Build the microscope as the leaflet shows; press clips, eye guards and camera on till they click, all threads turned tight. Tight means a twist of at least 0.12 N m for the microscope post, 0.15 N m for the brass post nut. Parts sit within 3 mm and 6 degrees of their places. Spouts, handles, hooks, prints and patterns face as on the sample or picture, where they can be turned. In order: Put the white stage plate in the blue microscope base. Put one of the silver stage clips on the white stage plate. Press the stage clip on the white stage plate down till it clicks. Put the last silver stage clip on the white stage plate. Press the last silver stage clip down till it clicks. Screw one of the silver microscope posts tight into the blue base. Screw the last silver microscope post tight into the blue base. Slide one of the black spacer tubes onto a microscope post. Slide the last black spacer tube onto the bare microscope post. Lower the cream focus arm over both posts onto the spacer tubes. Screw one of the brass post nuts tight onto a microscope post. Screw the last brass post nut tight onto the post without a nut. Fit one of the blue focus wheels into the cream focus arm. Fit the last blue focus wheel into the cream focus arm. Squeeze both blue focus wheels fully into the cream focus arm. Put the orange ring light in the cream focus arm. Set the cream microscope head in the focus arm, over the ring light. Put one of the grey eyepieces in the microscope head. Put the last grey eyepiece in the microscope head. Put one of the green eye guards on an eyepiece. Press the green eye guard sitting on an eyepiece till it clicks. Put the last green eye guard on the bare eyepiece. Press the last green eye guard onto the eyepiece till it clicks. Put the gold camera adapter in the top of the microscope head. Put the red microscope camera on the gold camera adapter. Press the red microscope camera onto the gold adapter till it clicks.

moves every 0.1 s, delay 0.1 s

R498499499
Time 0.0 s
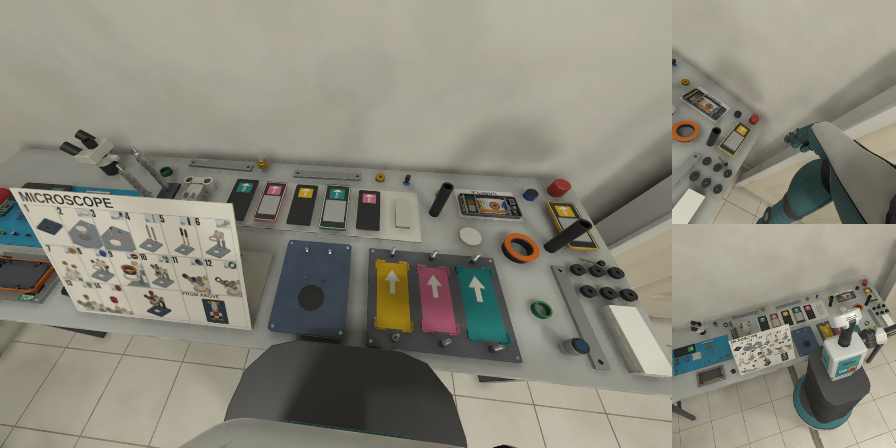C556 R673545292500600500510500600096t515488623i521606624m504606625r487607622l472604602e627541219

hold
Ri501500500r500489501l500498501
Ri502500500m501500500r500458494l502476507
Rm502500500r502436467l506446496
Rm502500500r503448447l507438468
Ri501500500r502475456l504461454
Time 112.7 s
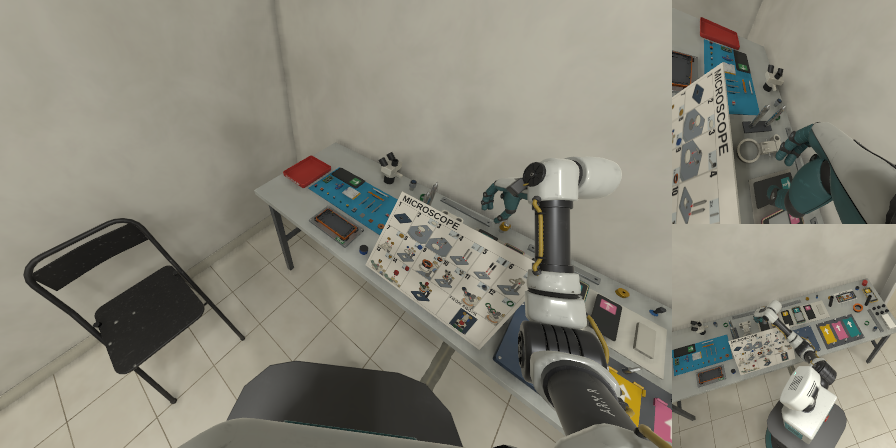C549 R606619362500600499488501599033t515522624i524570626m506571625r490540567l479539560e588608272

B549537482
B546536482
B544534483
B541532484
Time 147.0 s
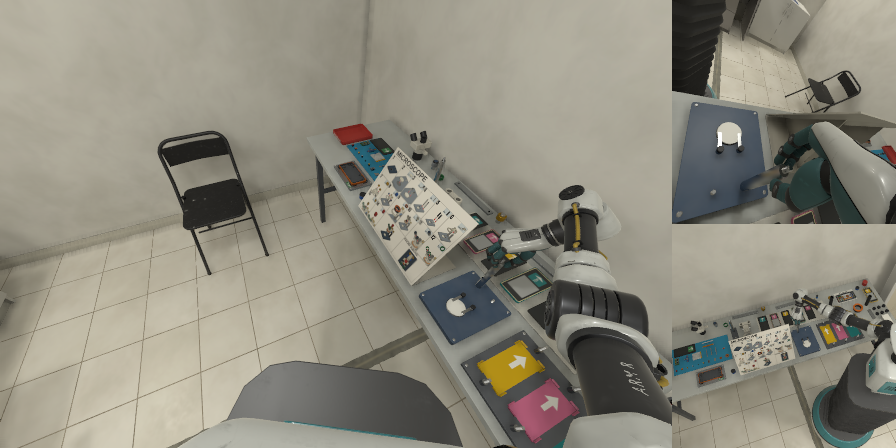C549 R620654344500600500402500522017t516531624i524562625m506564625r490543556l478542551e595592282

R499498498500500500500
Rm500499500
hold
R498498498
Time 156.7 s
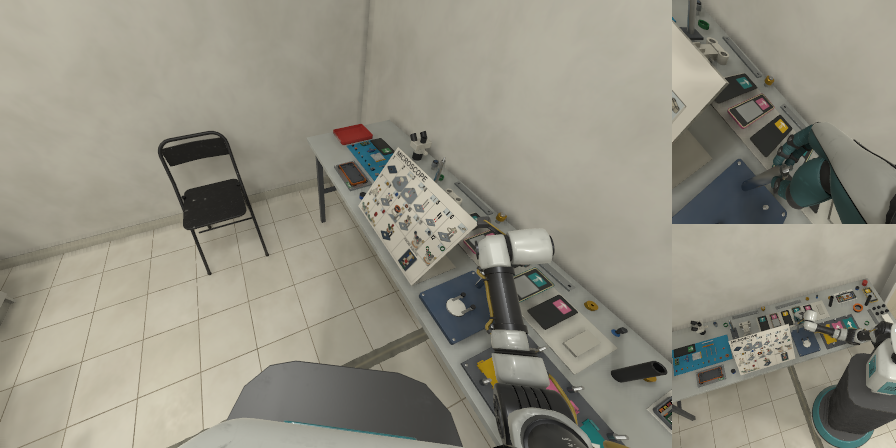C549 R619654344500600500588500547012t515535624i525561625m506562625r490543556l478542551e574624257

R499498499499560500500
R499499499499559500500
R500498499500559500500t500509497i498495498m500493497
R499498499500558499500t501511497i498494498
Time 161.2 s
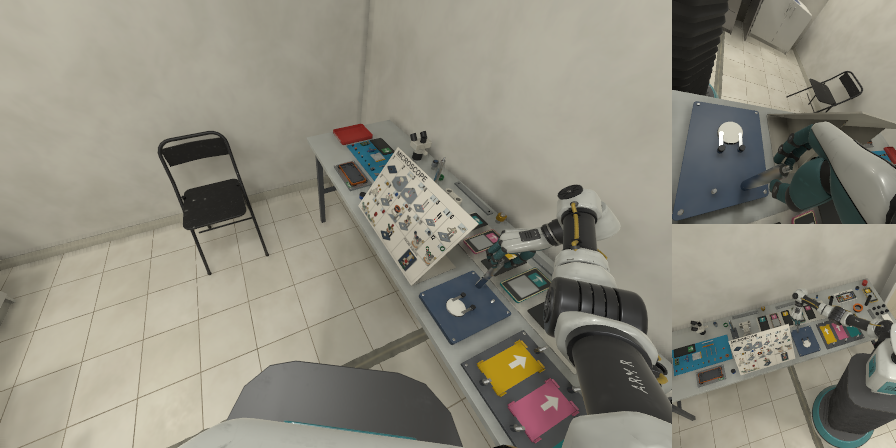C549 R620654344500600500402500521020t515530624i524565626m506564626r490541559l478540554e594591283

R498498499500503500500t500505500i499494500m500499500r500499507
R498498499500508500500i500494500
R499498498500517500500t500505500i500499499
R499499497500525500500t500503499i499496499m500497499
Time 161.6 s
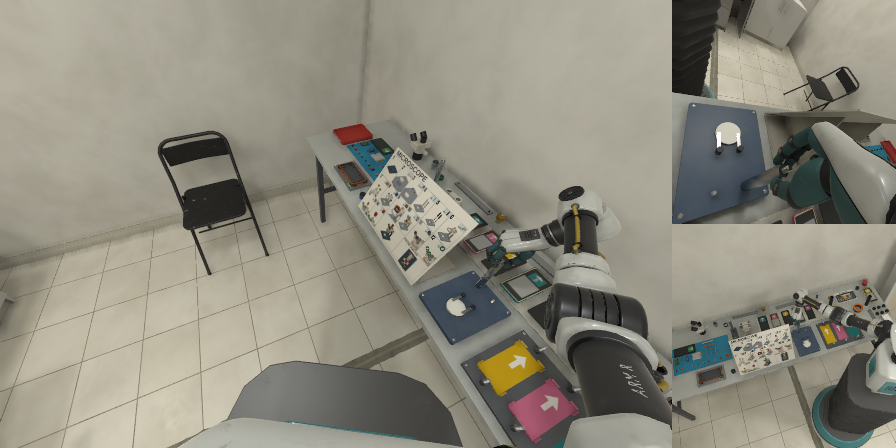C549 R620654344500600500404500528015t515533625i524562626m506564626r490540566l479539559e595593281

R498499497500531500500t501508497i499493498m500494498r500500498l500501499
R498498498500535500500t502513495i498490497m500492497r500500497l501500497
R498498499500541500500t502514495i498491497m500491497
R498498499501546500500t503515495i498491497r500500497l501501497
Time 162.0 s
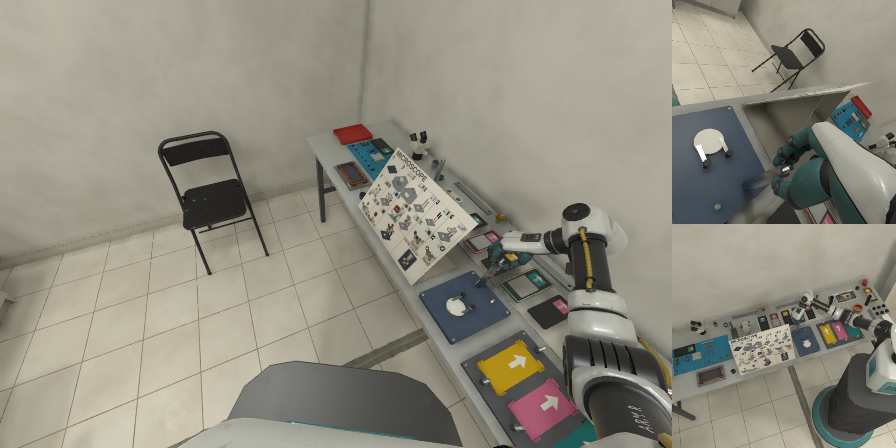C549 R620654344500600499428501570012t514534624i524560626m506562625r490540564l479539557e600605261

R498498499501549500500r500500497l501501497
R498498498501551500500t503513496i499492498m499493497
R498498499500551500500t503514495i498492497m499492496r500500497l500500498
R498498499500552500500i498491497l500500498
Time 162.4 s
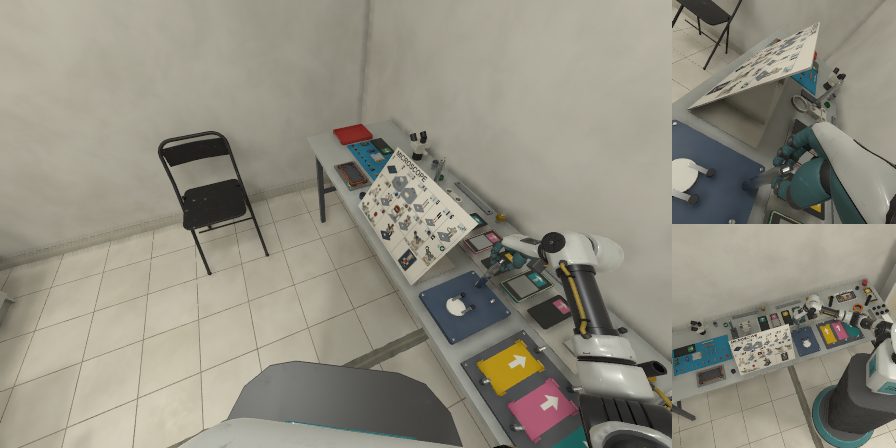C549 R619654344500600499485500599011t514535624i524560626m506563626r490540560l479540554e599612245

R498498500500553499500m500491496r500501497l500500498
R499498499500556499500l500501498
R499498499500559499500t507514496m500490496r500501498
R500498499499560499500
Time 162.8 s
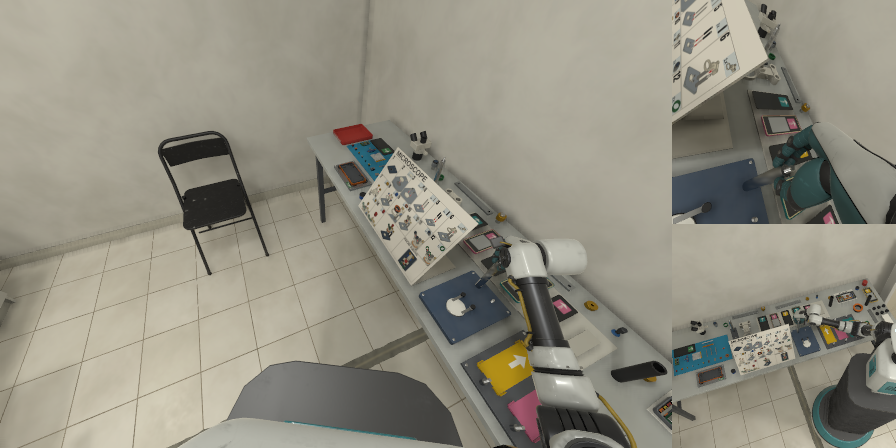C549 R619654344499600500546500589010t512535623i524558625m506564626r490541558l479540552e589620245

R500498499500498500500t507513496i498495498m499488495r500501499l500501499
hold
Rt501510496i500498499m499486494r499501499
Rt497510497m500488496r499501499
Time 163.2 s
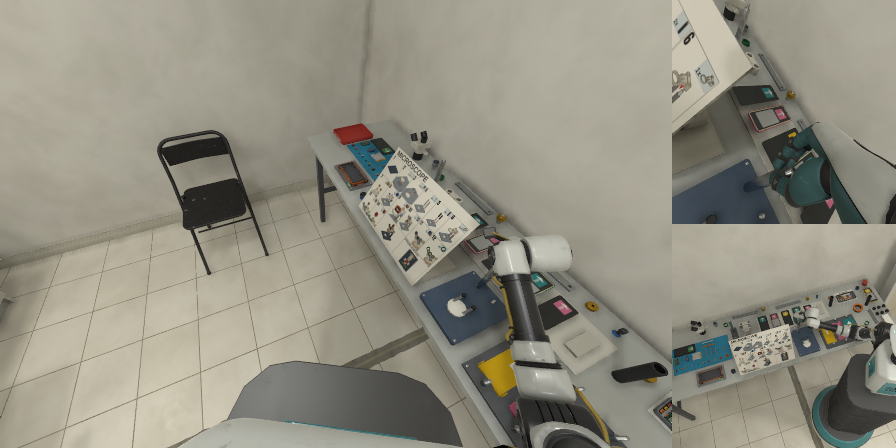C549 R619654344499600501553500585006t521538623i523556625m506563625r490542556l478542551e585622246

hold
Rt495508498i499496499m500489496
R501498497499500499500t498504499i499498500m500495498
R503498496498499499500t500500499i500501500m500500499
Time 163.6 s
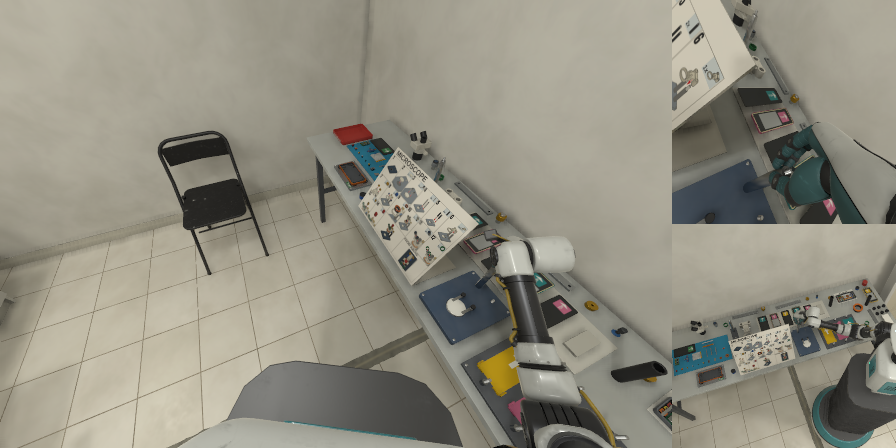C549 R619654344499600501553500585006t521538624i524556625m506563626r490542556l478542551e585622247

R503498496498499498500t500498500i500503500m500503500
Rt500497499i500503499m499503499
hold
Rm500500499
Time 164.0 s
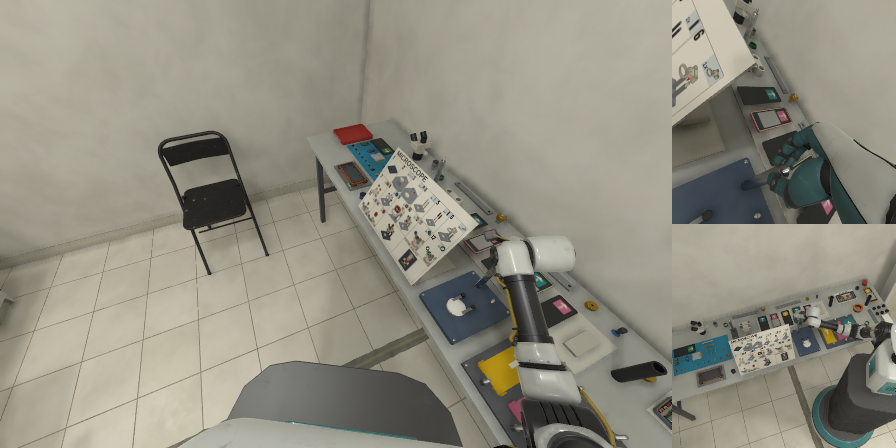C549 R620654344501600500552500585014t522535623i525562625m505567625r490542556l478542551e585622247

Rt499499500m500498500
hold
hold
Rt493500502i499501501m501495500r500498510l501497509
Ri499502501
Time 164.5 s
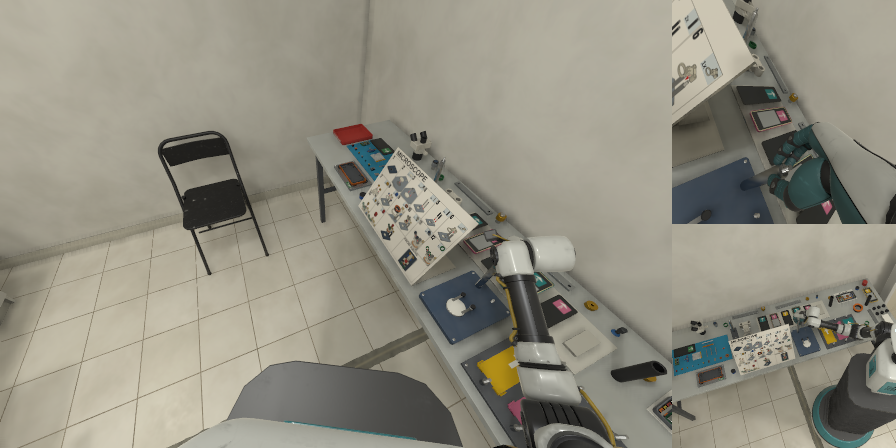C549 R620654344501600500552500585014t520534623i525562625m506564625r490541558l478541552e585622247

Rt495501501m501495500
Rt500505498i499495499m500498499l500500502
R499499499t503512495i499491497m499495497r500500497l500501498
Rt504516493i498489496m499493496l501500497
Rl501501497
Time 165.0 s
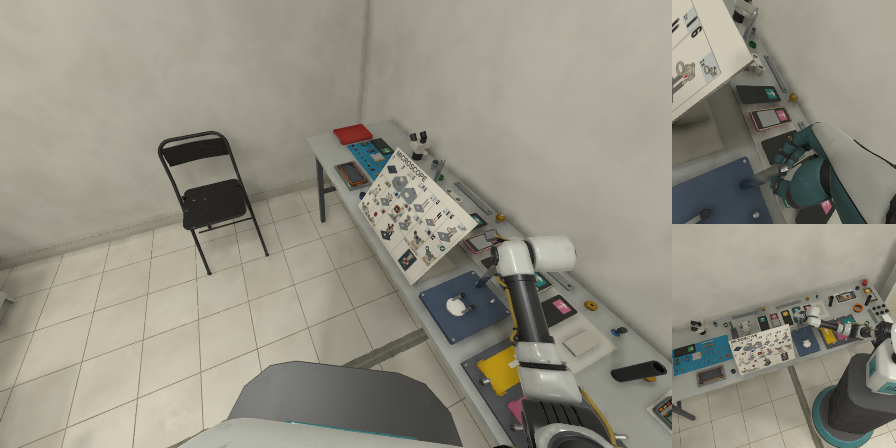C549 R620654344501600499552500585012t516535624i524563625m506561625r490540564l479539558e585622247

Rt503516495i498489497r500500497l501501497
Rm500494498
Rt504517495i498488497r500500497l500500498
Rt504517494i498488496r500501497l500500498
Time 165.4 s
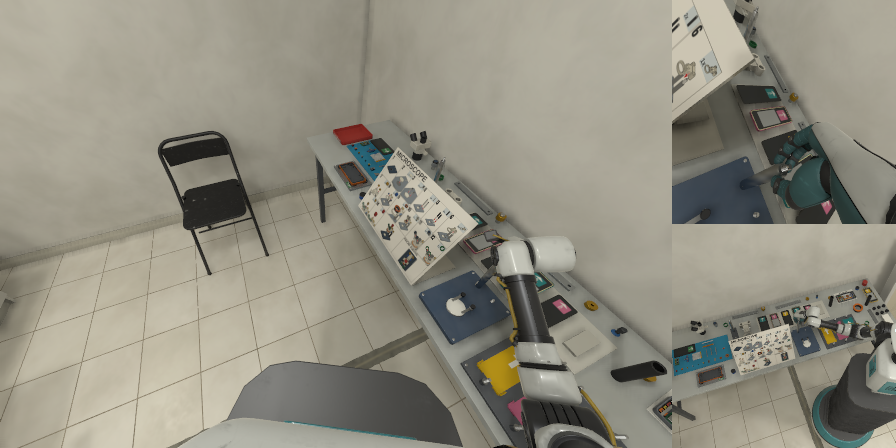C549 R620654344501600499552500585011t516535624i524563625m506561624r490540561l479540555e585622247

Rt504518493m500493497l500500498
Ri498487496r500501497l500501498
R499499500t505519493l500501498
R499499501t505519492i498487495r500501498
Rt505520492i498486495m500492497l500501499
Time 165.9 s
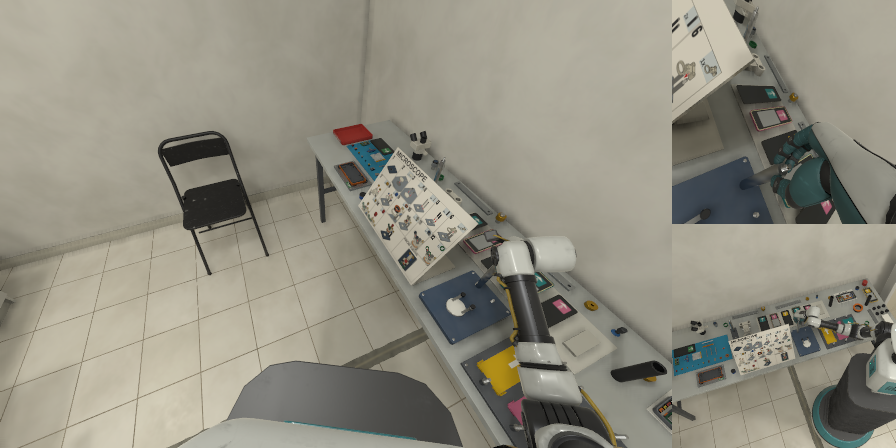C549 R620654344501600499552500585011t517535624i524563626m506560625r490541557l478541552e585622247

Rt505522491r500501499
Rt506523490i497486495m500492497r500501499
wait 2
R498499501500505500500
R498499501500510500500
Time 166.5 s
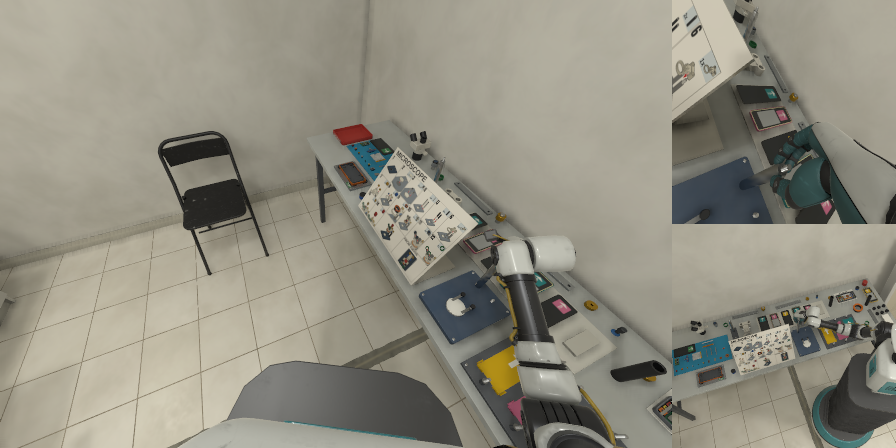C549 R620654344501600499553500585011t517535624i524562625m506560625r490543556l478542551e585622248

R498499501500515500500
R498499500500516500500
R499499500500517500500t508524490m499491496
R499499500500516500500
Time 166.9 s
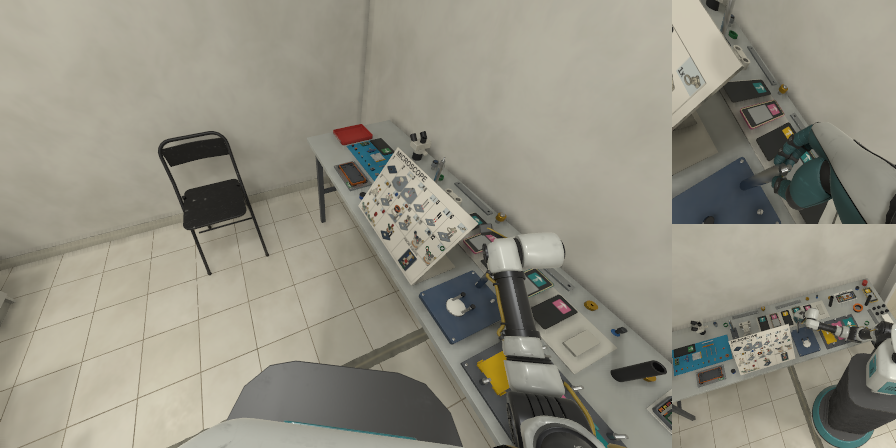C549 R620654344501600499566500575011t515535623i524562625m506561625r490543556l478542551e581623250

R499499500500514500500t511524490
R499499501500510500500
R500499501500507500500
R500499500500506500500t513524489i497486495
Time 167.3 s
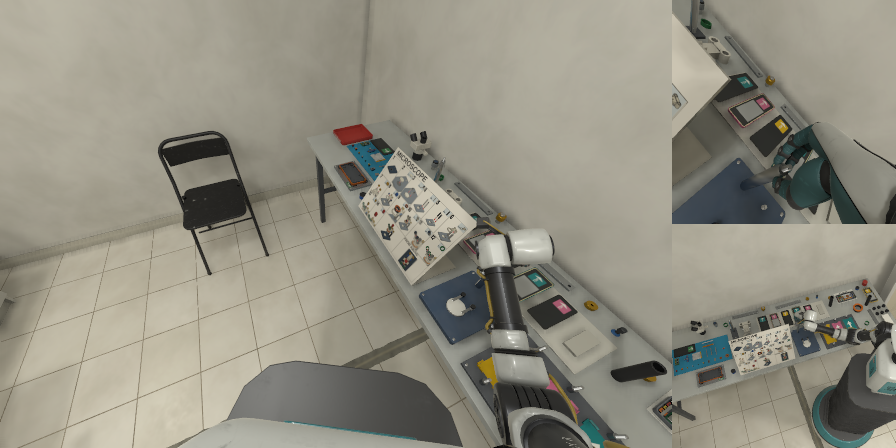C549 R620654344500600500578500563011t514535623i524561625m506561625r490543556l478542551e577624254

R500499500500506500500
R500499500500506499500
R499499500500498500500
hold
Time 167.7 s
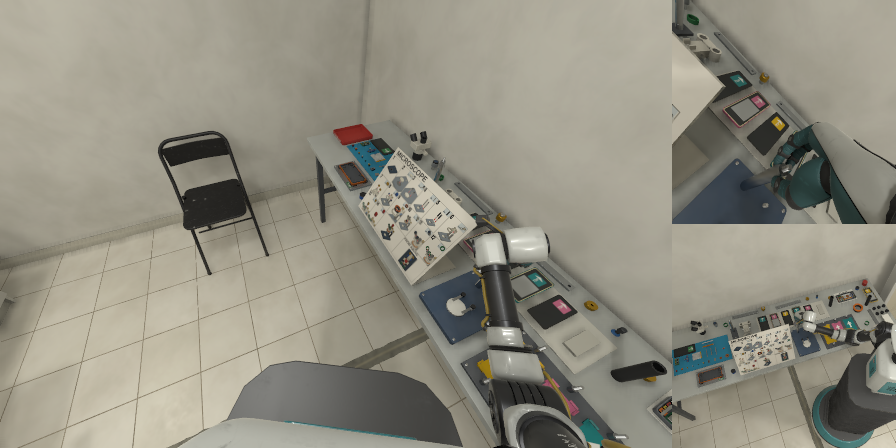C549 R620654344500600500581500559010t517535623i524561625m505561625r490543556l478542551e576624254

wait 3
Rt505513495i498492497m500495498
Rt500501500i500499500m500499500
Rt500498500i500502500m500502500
Rt500496500i500504500m500504500
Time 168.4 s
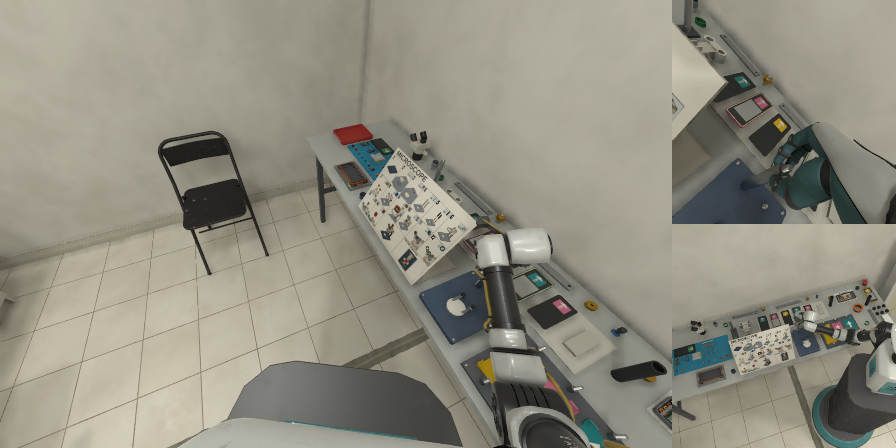C549 R620654344500600500579500561011t518535624i524562625m505561625r490543556l478542551e577624254

Rt500492500i500508500m500508500r500499502l500499501
Rt498491500i499508500m501509500r500499504l501498503
Rt497494500i500504500m501505500l501498506
Rt498497500r500499506l501498504
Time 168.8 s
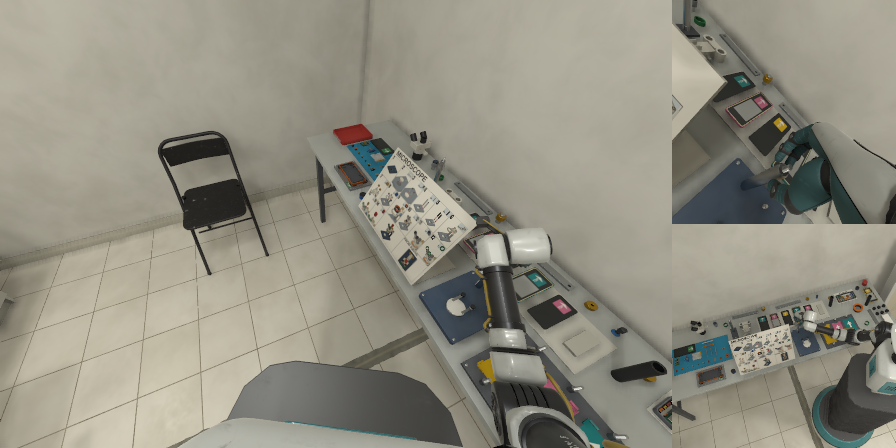C549 R620654344500600500579500561029t517526624i524570625m506569625r490542558l478540553e577624254

Ri500499500l500500502
Rr500500503l500500502
Rt499500500r500500502
Rr500500502l501499502
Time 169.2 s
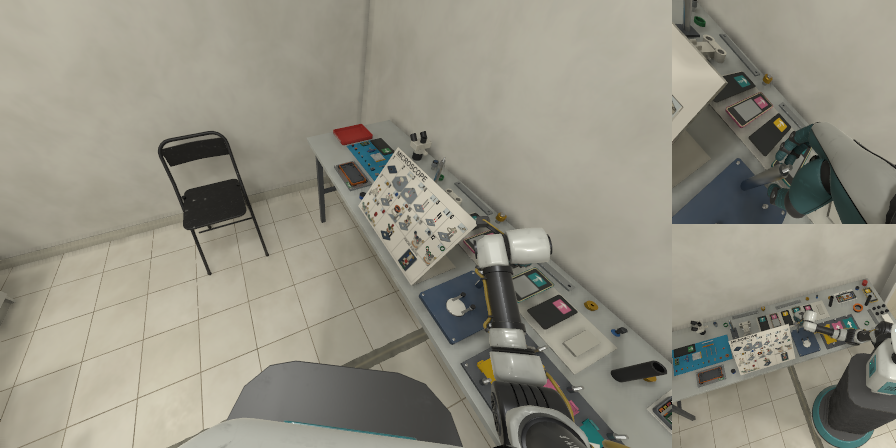C549 R620654344500600500579500561030t516524624i524570625m506570625r490541564l478539557e577624254

Rl500500502
R499497500r500500502
R499487500r500499501l500500501
R499475500
R501466500500499500500
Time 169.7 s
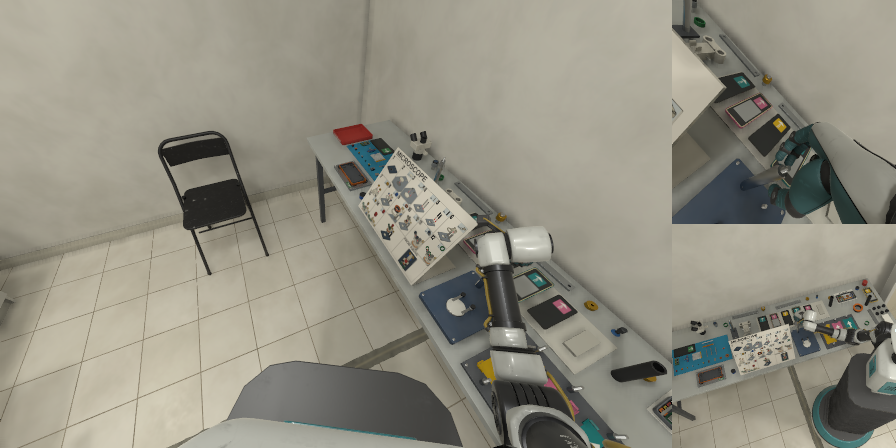C549 R620651344500600500579500561030t515524624i524570625m506570625r490540566l478539559e578623254

R504466500500497500500
R513476501500491500500
R523488502500485500500
R530496503500481500500
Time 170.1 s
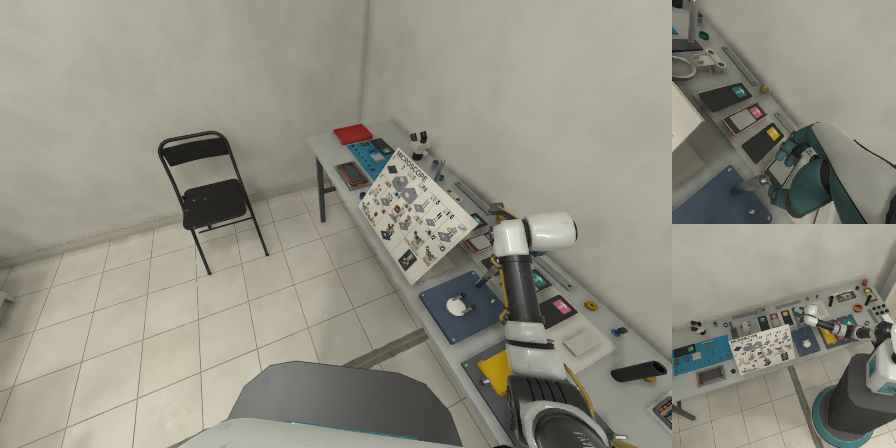C549 R623642344500600500575500567030t515524624i524570625m506570625r490540566l478539559e583621255

R533498503500480500500
R532498503501480500500
R532498503501480500500
R531498503501480500500
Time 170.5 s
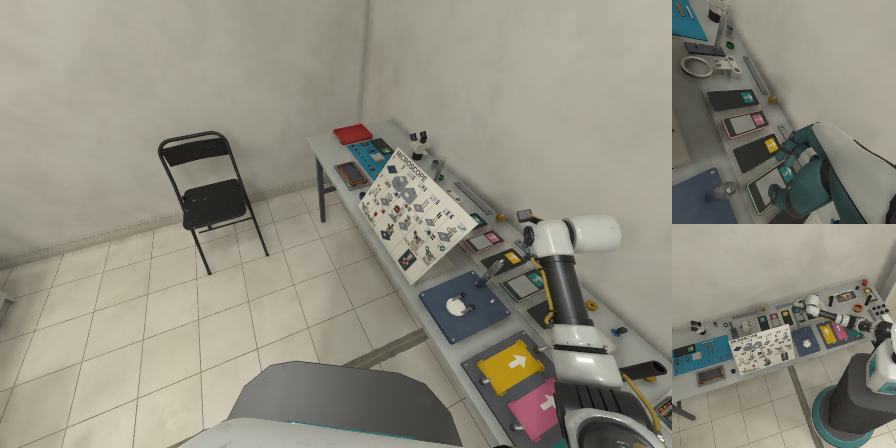C549 R635642346500600499554501584030t515524624i524570625m506570625r490540566l478539559e595613252

R531498503501480499500
R530498503501481499500
R527498503501483500500
R521498502500487500500
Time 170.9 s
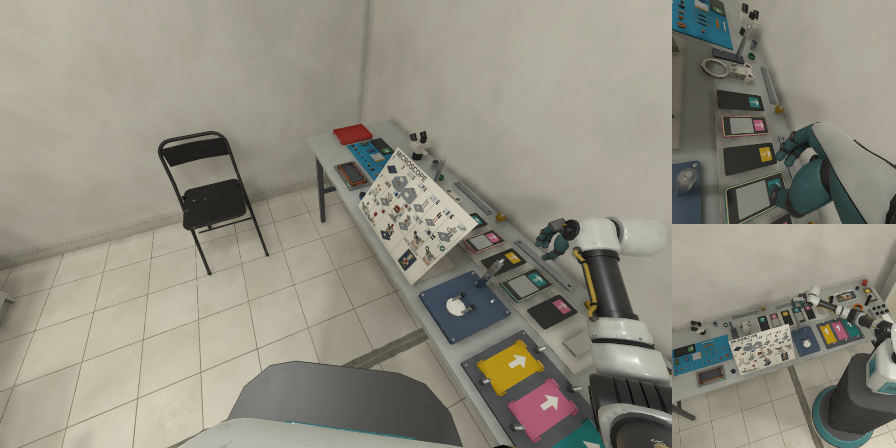C549 R647642348500600500531500595030t515524624i524570625m506570625r490540566l478539559e603605253

R514498501500490500500
R507498500
R502497499500498499500
hold
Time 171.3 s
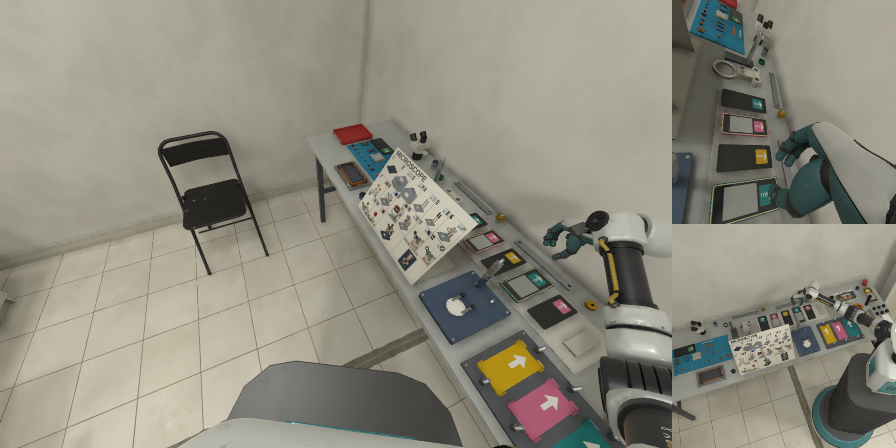C549 R653642348500600500520500598030t515524624i524570625m506570625r490540566l478539559e606601257

R498498499
hold
hold
hold
B502501500
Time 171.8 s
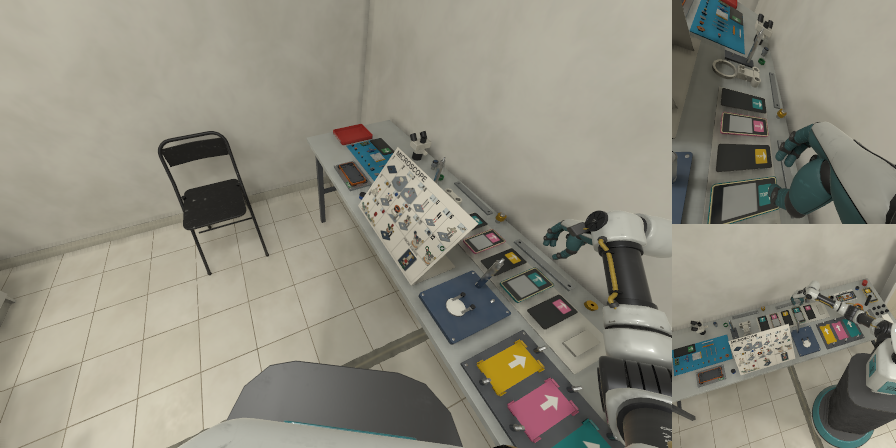C549 R653642348500600500520500598030t515524624i524570625m506570625r490540566l478539559e605601257

B505503499
B509506498
B513508497
B518511497
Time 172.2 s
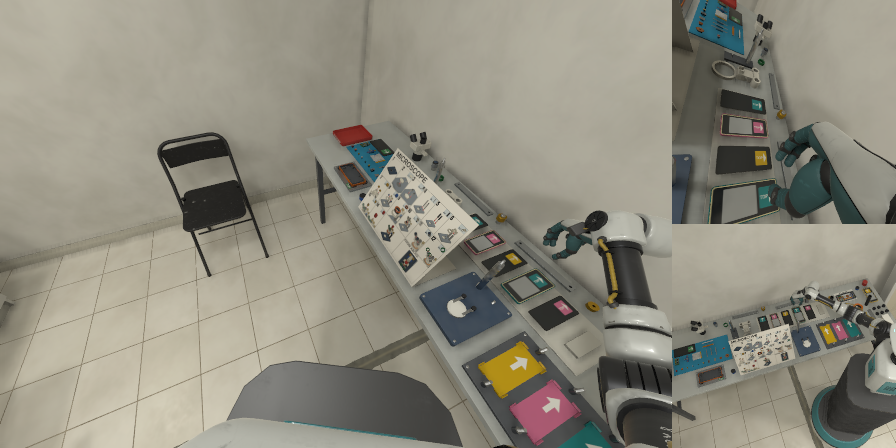C549 R652642349500600500520500598030t515524624i524570625m506570625r490540566l478539559e605601258

B522513496
B526515495
B529517494
B532520494
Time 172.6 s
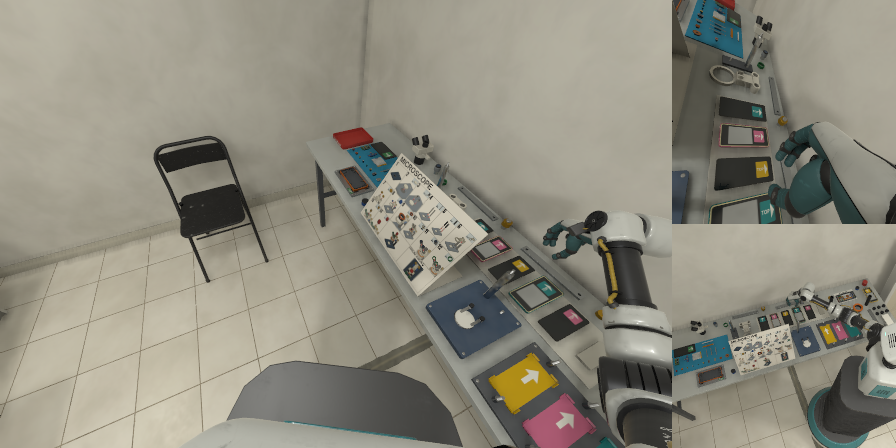C549 R653642348500600500520500598030t515524624i524570625m506570625r490540566l478539559e605601258

B535522493
B539523493
R499498500 B542525492
B544526492
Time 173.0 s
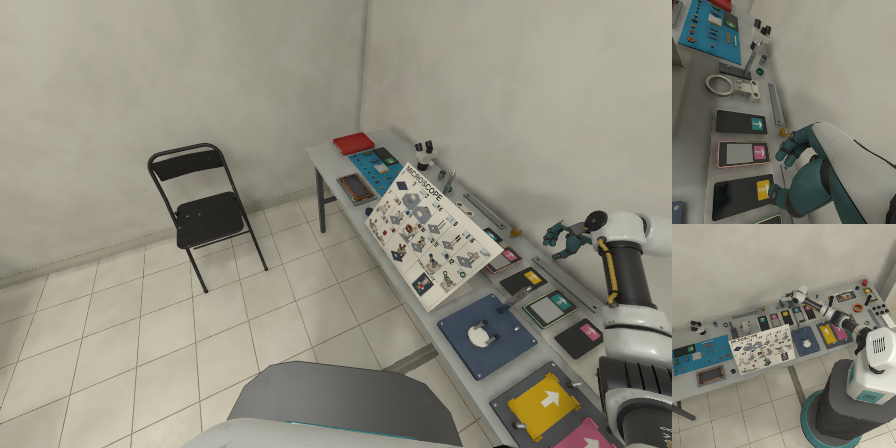C549 R653642348500600500520500598030t515524624i524570625m506570625r490540566l478539559e605601258

B547528491
B549529491
B551530490
B552530490
